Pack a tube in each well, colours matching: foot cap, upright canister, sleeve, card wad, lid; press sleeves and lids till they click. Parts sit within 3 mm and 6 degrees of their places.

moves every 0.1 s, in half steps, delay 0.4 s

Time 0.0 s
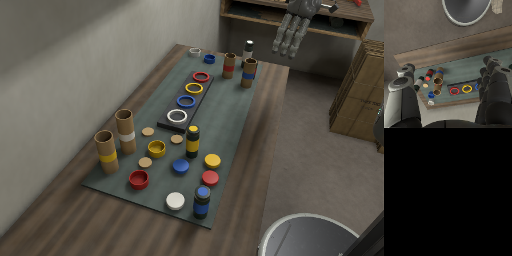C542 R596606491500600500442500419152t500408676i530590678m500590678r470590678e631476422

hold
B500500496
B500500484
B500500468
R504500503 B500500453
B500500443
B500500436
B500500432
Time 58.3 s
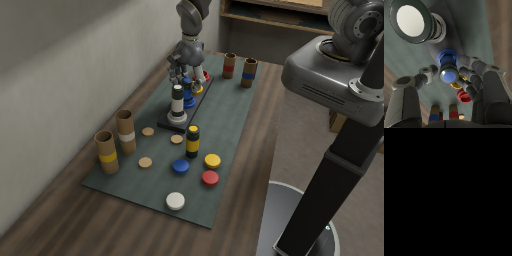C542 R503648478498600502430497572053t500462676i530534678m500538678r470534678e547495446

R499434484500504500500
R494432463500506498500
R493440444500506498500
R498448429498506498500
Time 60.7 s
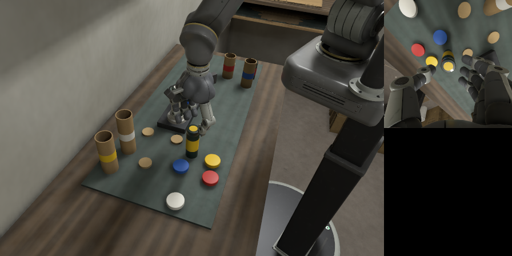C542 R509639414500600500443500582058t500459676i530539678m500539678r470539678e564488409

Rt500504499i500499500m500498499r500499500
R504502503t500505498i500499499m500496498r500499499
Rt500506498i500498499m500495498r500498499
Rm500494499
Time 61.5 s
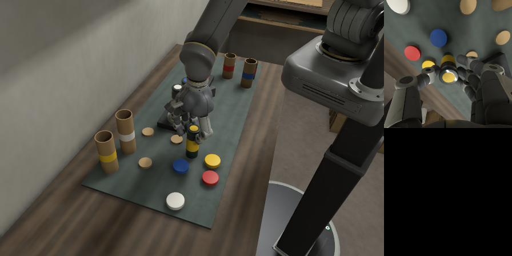C542 R509651414500600500444500583038t500470675i530527677m500531678r470527677e556494408

R500498500t500506499i500499500m500491498r500499500
R500492500
R501482504
R511474522
R521470542500502500500
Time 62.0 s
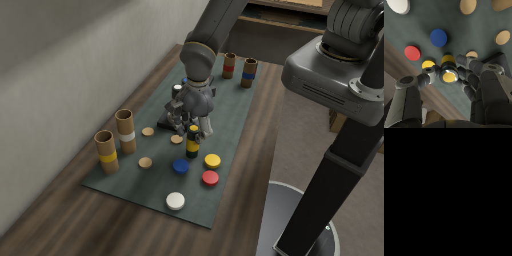C542 R509650414500600500444500583037t500470675i530526677m500531679r470526677e556494408

R530468562
R532468574
R532470586i500499500m500490498r500499500
R531472594502502500500
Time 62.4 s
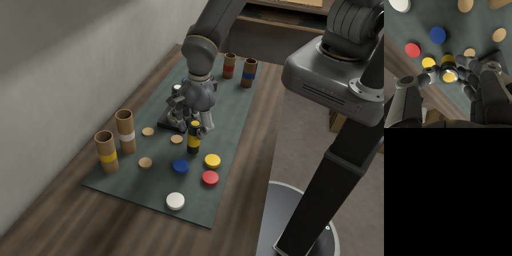C542 R511646417500600500444500583037t500471676i530525677m500531679r470525677e558492410

R526474600
R520474603
R509478605
R499482605e497498540
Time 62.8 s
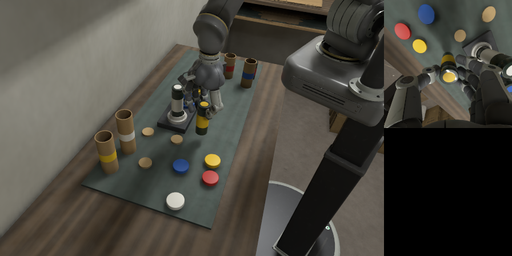C542 R518639434499600500445499583037t500471676i530525677m500531679r470525677e563484420

R491484606502500500500
R485486605
R482488607502498500500
R477490606
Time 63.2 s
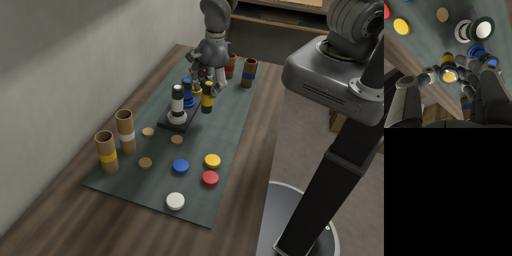C542 R521634457499600500445499584037t500471676i530524677m500531679r470524677e566480433

R474494597
R474496587
R476500573502498500500
R479506555
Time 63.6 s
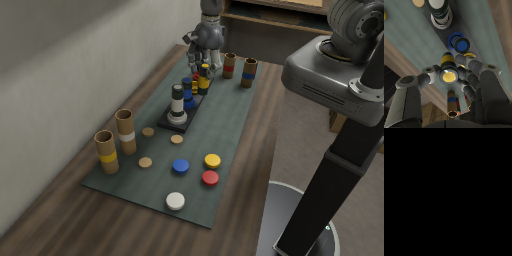C542 R518631481499600501444499583037t500471676i530524677m500531679r470524677e564481443

R487512528
R497516508
R500510500
hold
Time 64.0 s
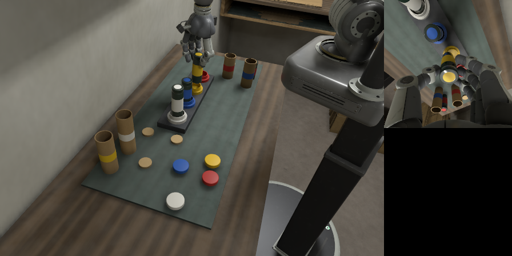C542 R512631499499600501444498583037t500471676i530524677m500531679r470524677e558486452

R502500500
hold
R500502498
R498520498502500500500
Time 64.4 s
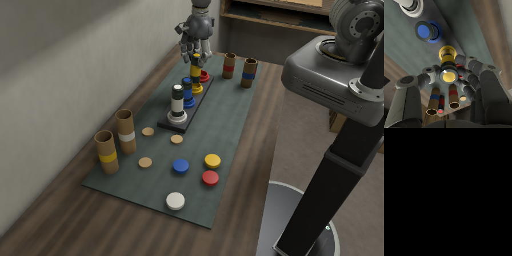C542 R511634502499600502443498582037t500471676i530524677m500531679r470524677e555489455

R498538498502500498500
R498538498
R498528498
R502518500
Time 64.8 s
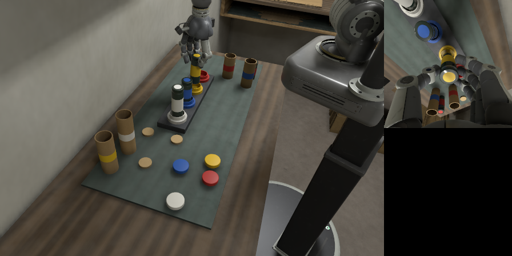C542 R511635502499600502444498582037t500471676i530524677m500531679r470524677e555489455

R502510500
R500504500
hold
hold
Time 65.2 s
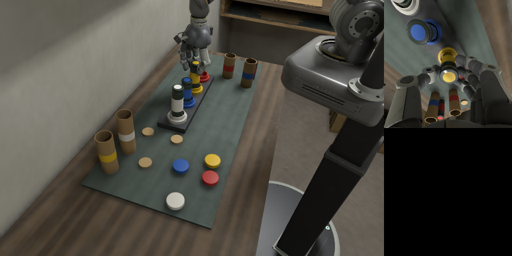C542 R510642501500600503443498582037t500471676i530524677m500531679r470524677e550493456

R500500500t500505499i500499500m500492498r500499500
R500502500t500502500i500499500m500497500r500499500
Rt500499500i500501500m500501500r500501500
Rt500498500i500503500m500502500r500503500
Rt500496500i500505500m500503500r500505500
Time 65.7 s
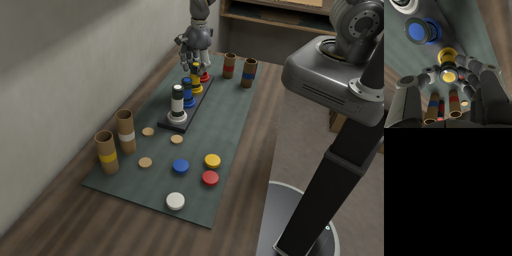C542 R511643501500600503444497582037t500471676i530524677m500531679r470524677e549494457

Rt500495500i500505500m500504500r500505500
Rt500491500i500511501m500508500r500511501
Rm500504499
Ri500508501r500508501
hold
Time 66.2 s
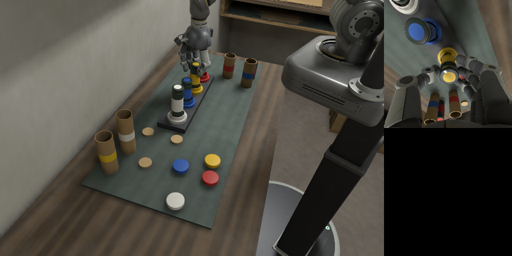C542 R511644501500600503444497582042t500468676i530526677m500533679r470526677e549494457

R500498500t500498500i500503500m500501500r500503500
R500484500
R503468505500502500500
R518460523
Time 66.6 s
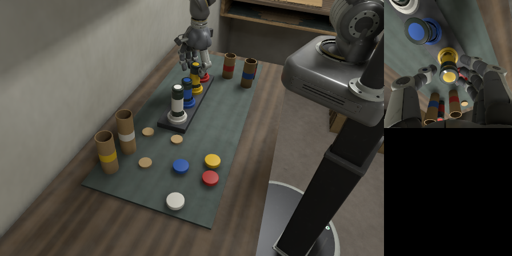C542 R511644501500600503444497582055t500461676i530536678m500538678r470536678e549494457

R537458547
R557462562498500500500e535478524
R572468569498498500500
R583476562498496500500
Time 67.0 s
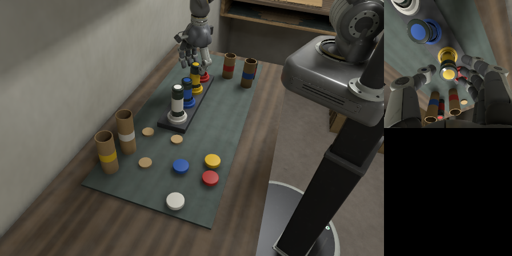C542 R511640502499600503444497583056t500459676i530539678m500539678r470539678e551492456

R590484559500494500500
R594492556500494498500
R595496550498494498500
R596502546498494500500
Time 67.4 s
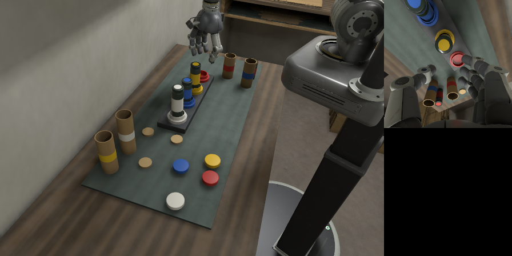C542 R522632514499600502444498583057t500459676i530539678m500539678r470539678e559486461

R598508546500494500500
R598514544500496498500
R596520542
R588530535
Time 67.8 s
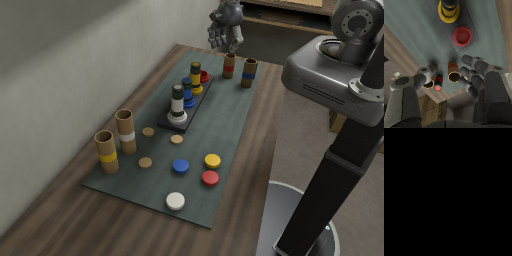C542 R543629526499600501440499580057t500459676i530539678m500539678r470539678e569483469

R575538526500502500500
R552548517498506500500
R531552507498508498500
R514542502500508498500e485524530
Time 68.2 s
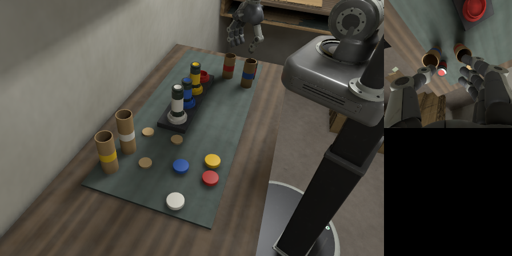C542 R565632536499600501437499578057t500459676i530539678m500539678r470539678e577483479

R502528500502508500500
R500512498502506500500
hold
R500500500
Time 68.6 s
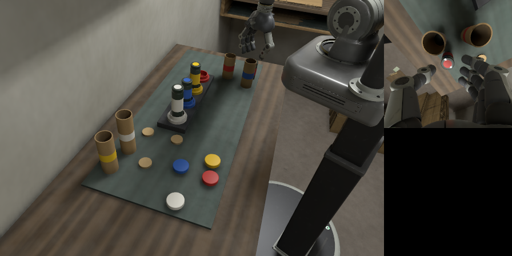C542 R577643540500600499440501580057t500459676i530539678m500539678r470539678e579488491

hold
hold
hold
R500536500t500509500i500491500m500491500r500491500
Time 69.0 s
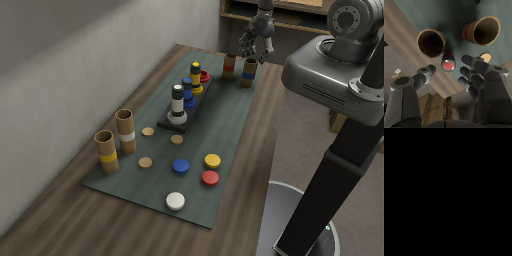C542 R578646540500600500444500583057t500459676i530539678m500539678r470539678e577490493

R500570500t500512500i500488500m500488500r500488500
R500560500t500512500i500488500m500488500r500488500
R500528500t500503500i500499500m500499500r500499500
R500508498t500504498i500499499m500498499r500499499
Rt500507498i500499499m500496499r500499499
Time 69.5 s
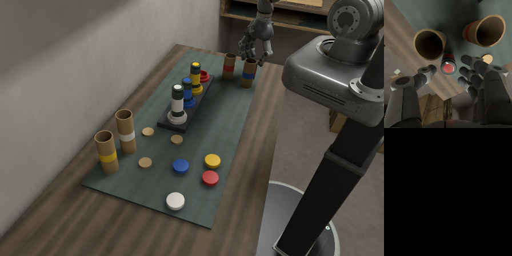C542 R578652540500600500444500583050t500462676i530535678m500535678r470535678e577492496

Rm500495499
Ri500497500m500493499r500497500
Rt500506499
Ri500498500r500498500
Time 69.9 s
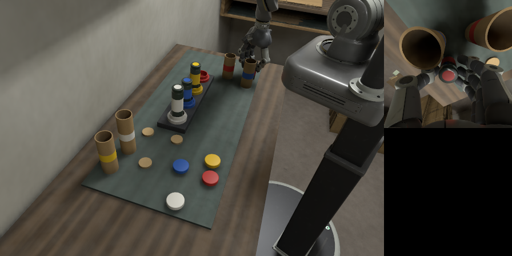C542 R578658540500600500443500583039t500469676i530529678m500531678r470529678e577498502

Ri500498500m500491498r500498500
Rt500506499
R500496500
R500476500
R500450500500498500500
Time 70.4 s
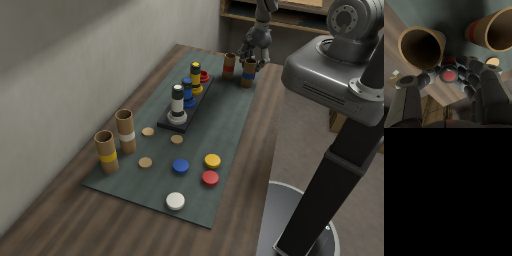C542 R578658540500600500444500583037t500471675i530526677m500531679r470526677e577497502

R494428501
R485416504500498500500
R475414504
R465418502500498500500
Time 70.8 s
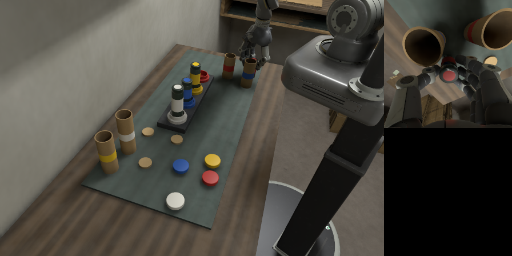C542 R578654540500600500443500582037t500471676i530524677m500531679r470524677e577496500

R452426496
R441438488
R428456482
R418474478
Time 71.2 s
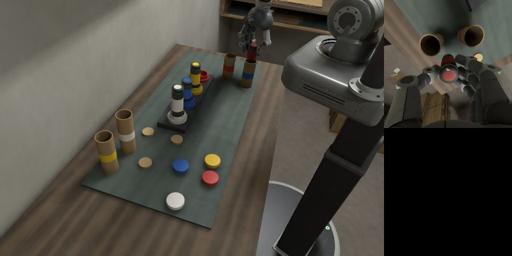C542 R574636541499600501442499581037t500471676i530524677m500531679r470524677e578486487

R409494475500500500500
R404510470e455516478
R402524470e446524483
R406534470502502502500e445528491
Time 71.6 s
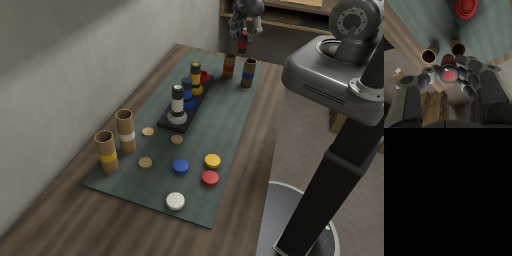C542 R559624538499600501442499581037t500471676i530524677m500531679r470524677e578480475

R410542471
R417546472
R431546476
R446542483502502502500
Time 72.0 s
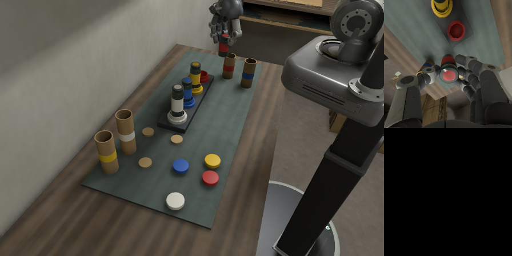C542 R538627531500600501442499581037t500471676i530524677m500531679r470524677e568484470

R471532491
R492522497
R502512500
hold
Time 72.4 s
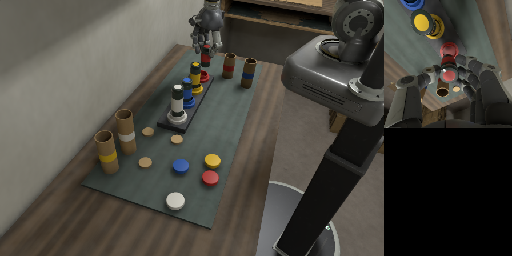C542 R521637526499600502443498582037t500471676i530524677m500531679r470524677e555492470

hold
hold
R502518500498500500500
R504538503496500499500
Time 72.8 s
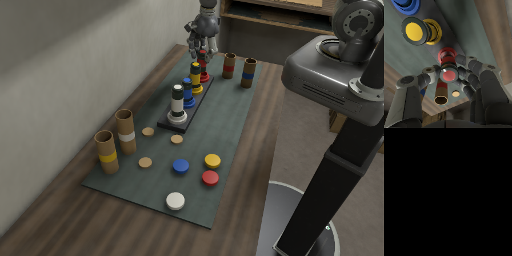C542 R518642525499600502443497582037t500471676i530524677m500531679r470524677e552495471

R502540502
R502528500
R500516498
R500510500
hold
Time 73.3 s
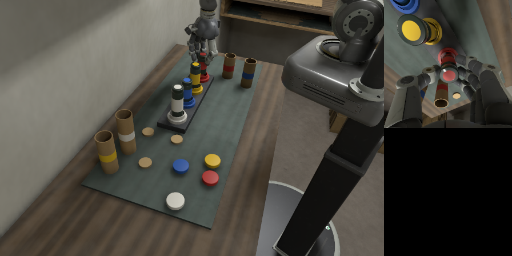C542 R519646525499600501443499582037t500471676i530524677m500531679r470524677e550498473

hold
hold
R500502498t500505499i500499500m500492499r500499500
R500504500t500502500m500497500
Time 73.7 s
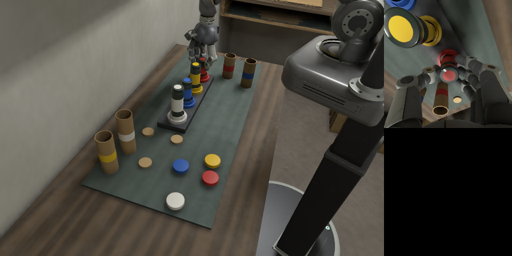C542 R519650525499600500443499582037t500471676i530524677m500531679r470524677e549501476

Rt500499500i500501500m500501500r500501500
Rt500498500i500503500m500502500r500503500
Rt500496500i500505500m500503500r500505500
Rt500495500i500505500m500504500r500505500
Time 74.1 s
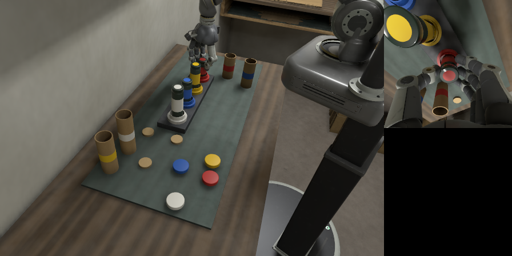C542 R519651525499600501443499582037t500471676i530524677m500531679r470524677e549501476

Rt500491499i500511500m500507499r500511500
Rm500504499
Rt500495500i500508501r500508501
hold
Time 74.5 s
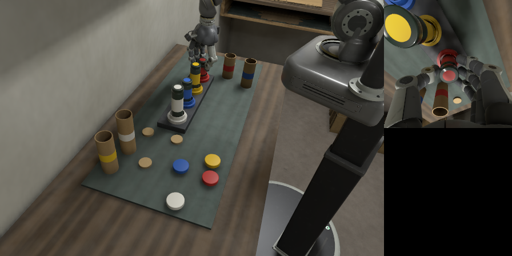C542 R519651525499600501443499582043t500468676i530527677m500534679r470527677e548501476

R500496500t500496500i500505500m500503500r500505500
R500480500500494500500t500493500i500507500m500506500r500507500
R504462501500486500500t500494500
R517450509500480500500
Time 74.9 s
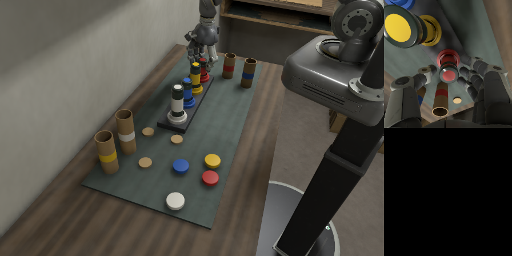C542 R519651525499600501443499582055t500460676i530537678m500538678r470537678e548501476

R533448520500476500500
R548454530500472500500
R557464534498470498500
R566478533498468498500
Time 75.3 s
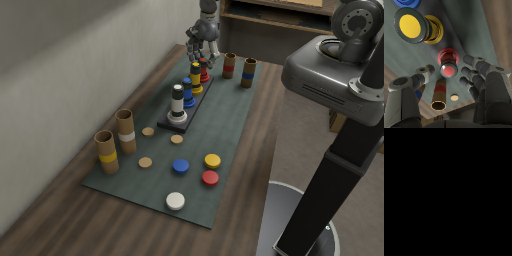C542 R519647525499600501439499579064t500456676i530543678m500543678r470543678e551498475

R567490535500466498500
R569500536500466498500
R567508533500468498500
R560516530500472500500
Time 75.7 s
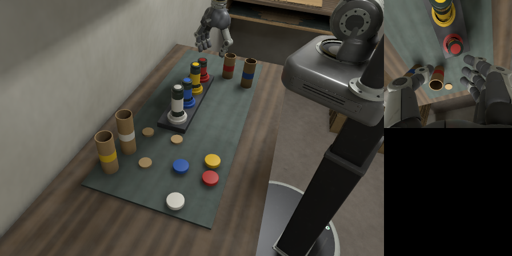C542 R531636532499600500422499562066t500454676i530544678m500544678r470544678e561491477

R547522524500476500500
R526524512500480498500e503512521
R508522501500484498500e492512513
R500512498e495508507
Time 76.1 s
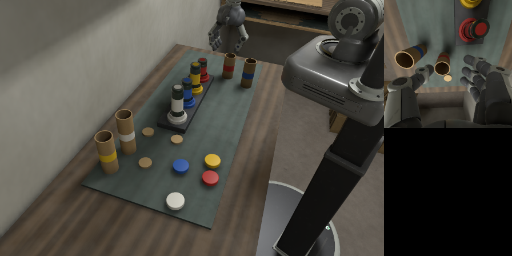C542 R546637540500600500408499540066t500454676i530544678m500544678r470544678e570489484

R500504500e498502502
Re498502500
hold
R498506498t500504500i500496500m500496500r500496500
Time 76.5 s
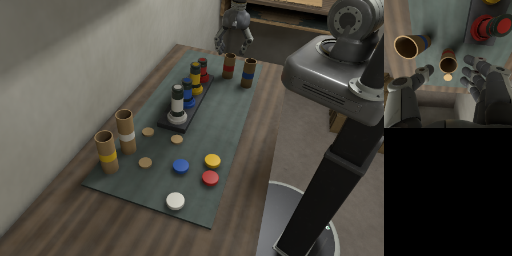C542 R551641542500600500404500527066t500454676i530544678m500544678r470544678e572491490

R500532498t500512500i500488500m500488500r500488500
R500556500t500512500i500488500m500488500r500488500
R500548502t500511500i500489500m500489500r500489500
R498526500t500503500i500498500m500498500r500498500
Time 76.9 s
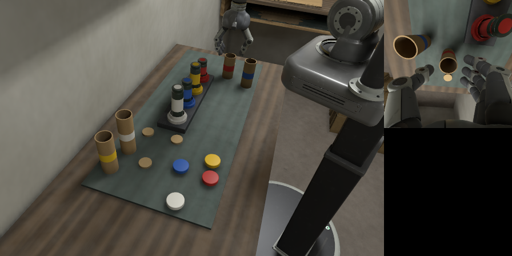C542 R551642542500600500404500527066t500454676i530544678m500544678r470544678e572491490

R500510498t500504499i500499499m500498499r500499499
Rt500506498i500499499m500496499r500499499
hold
Rt500507499i500497500m500493499r500497500
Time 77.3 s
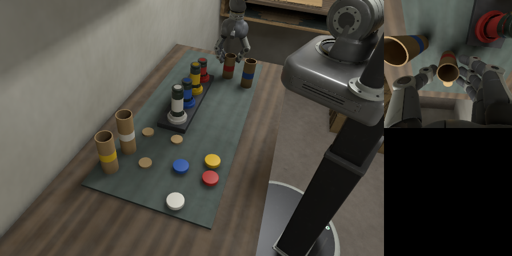C542 R551651542500600500404500527046t500464676i530532678m500534678r470532678e569496495

hold
hold
Ri500498500m500491499r500498500
Rt500507499
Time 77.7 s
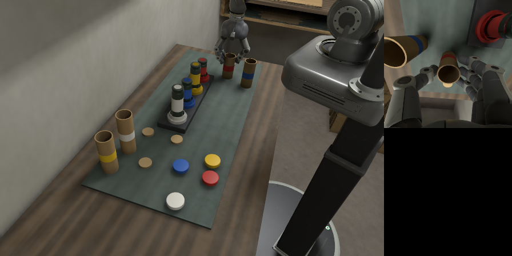C542 R551652542500600500404500527046t500466675i530531677m500535678r470531677e569497496

R500498500t500509498i500498499m500490498r500498499
R500478500t500515496i500495499m500487498r500495499
R498452500t500518494i500494498m500484496r500494498
R487430492500500502500t500518494i500494498m500482496r500494498
R474420484t500516495i500495499m500480495r500495499
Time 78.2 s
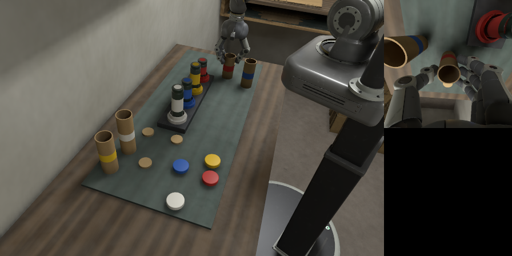C542 R551652542500600500404500527045t500467676i530528677m500535678r470528677e569497496

R461416479500500502500m500478495r500497500
R451416476502500502500t500516495
R442422470
R435432465500500502500
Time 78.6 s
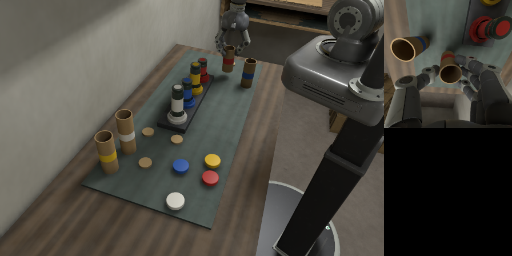C542 R549640541499600500404499527043t500471675i530523676m500537679r470522675e572491490

R429448462
R427466464500500502500
R433484467499500504500
R444500471499500504500e478506484
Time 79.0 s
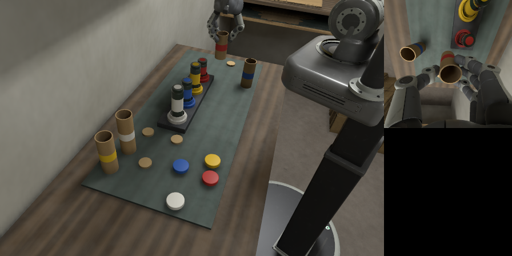C542 R537622535497600501404497527043t500471675i530522676m500537679r470521676e575482477

R468512483
R489518494
R500512500
hold
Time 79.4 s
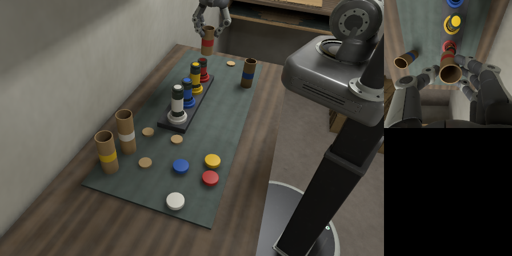C542 R522616527495600501404495527043t500471675i530522676m500537679r470521676e574480470

R500500500
R500500500
R502502500t500515496m500477494
R502512500
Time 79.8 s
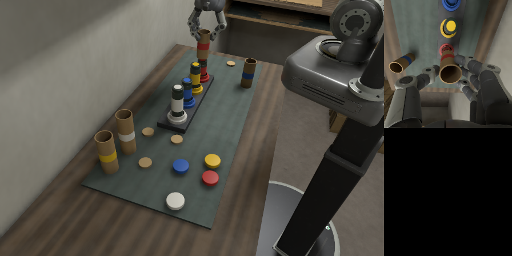C542 R519618525495600501404495527043t500471675i530522676m500537679r470521676e570482470

R502522498502500500500
R502524498
R500524500
R498534502498500498500
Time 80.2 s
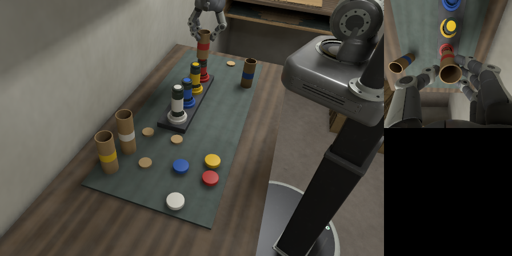C542 R519619525495600501404494527043t500470675i530522676m500537679r470521676e570482470

R493546503499500494500
R489552502498500489500
R488550502498500488500
R496538501
